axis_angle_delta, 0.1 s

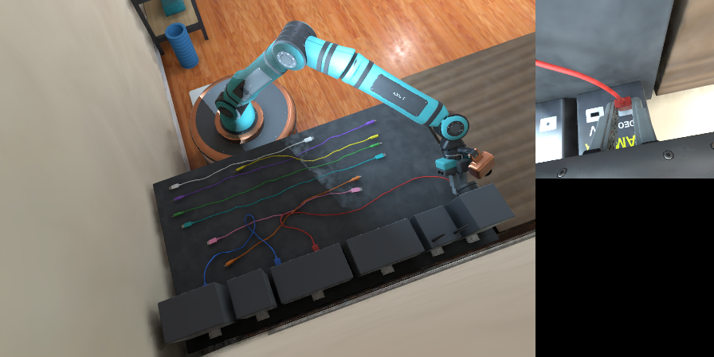R 601 855 50, 71 26 -65, -35 94 0, 19. Camera 1003 342 1133, -38 -11 -92, -3 99 -11

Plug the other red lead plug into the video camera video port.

position: 0.6 0.3 0.0; rotation: 0.05 -0.87 0.49 0.1; gripper: 0.0
